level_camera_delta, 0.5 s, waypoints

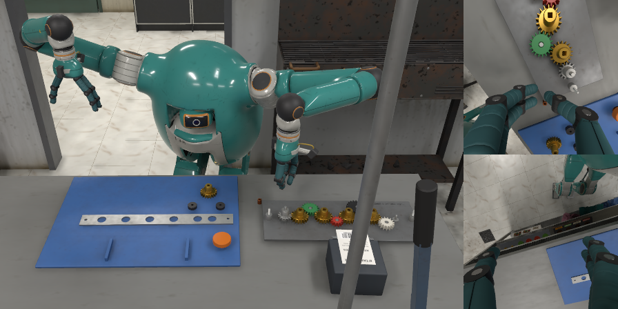R -481 691 1299, 0 100 0, 97 0 -25, 126, tips 0 -75 146, 12 74 147, -12 74 147. L 145 809 1053, 0 100 0, -46 0 -89, 9, tips 0 14 145, 12 -13 146, -12 -13 146. Base. Camera 902, 0 56 83, 100 0 0

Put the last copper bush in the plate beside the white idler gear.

R500500500i500500500m500500500 L432530515500502499509t500504500i500496501m500496500
